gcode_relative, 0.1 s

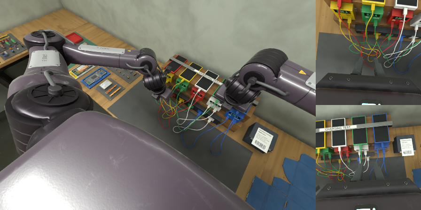R 519 10 1108, 43 0 -90, -1 -100 0, 27. L 437 272 1014, 36 0 -93, 0 -100 1, 28. Base. Camera 109 47 1585, 40 33 -86, 63 -78 0

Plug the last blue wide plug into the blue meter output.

T1 G91 G1 X-1.3 Y1.6 Z1.6 A0.0 B0.0 C0.0 S38.8
